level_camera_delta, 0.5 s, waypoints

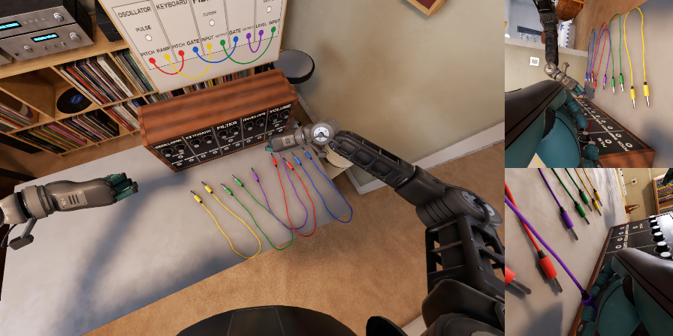R 89 606 352, -22 82 53, -92 0 -38, 3, tips 18 34 106, 18 58 108, 6 45 63, -10 43 55. L -346 438 137, 4 75 66, -100 1 6, 14, tips 17 -27 107, 17 -67 108, 6 -43 75, -10 -40 66. Base. Head -5 68. Camera 1516, 0 93 37, 100 0 0

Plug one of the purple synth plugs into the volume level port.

R500502506502501501497t500504498i501494497m500499501r500499501 L500500501500500500501t500500500i500500501m500500500r500500500 B500500500
